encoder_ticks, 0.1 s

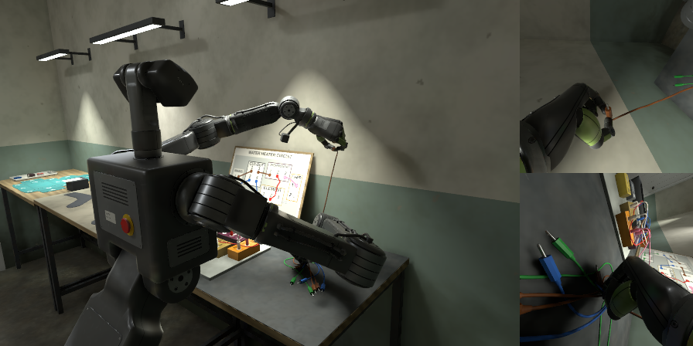R joints 54 42 -71 95 86 -44 -77, 507 -93 14, 49 12 -87, -25 97 -1, 0, tips 21 44 80, 18 46 124, 6 44 74, -10 40 67, -23 39 59. L joints 106 -1 -83 54 87 -49 -46, 646 -141 387, 73 0 -68, 1 100 1, 2, tips 18 -32 108, 19 -52 107, 7 -45 63, -10 -43 56, -22 -42 51. Torso joints 406. Base. Camera -388 -733 564, 72 66 -21, 67 -74 -4
2660,2531,1243,3126,3030,1543,1175,0,21,44,80,18,46,124,6,44,74,-10,40,67,-23,39,59,3259,2038,1102,2667,3041,1489,1520,2,18,-32,108,19,-52,107,7,-45,63,-10,-43,56,-22,-42,51,406,0,0,2048

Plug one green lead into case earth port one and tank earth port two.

2659,2531,1242,3125,3029,1543,1174,0,21,45,80,18,49,125,6,43,74,-10,40,66,-22,38,60,3285,2044,1112,2681,3028,1482,1530,0,18,-44,102,22,-39,97,7,-45,63,-11,-43,56,-21,-42,51,406,0,0,2048
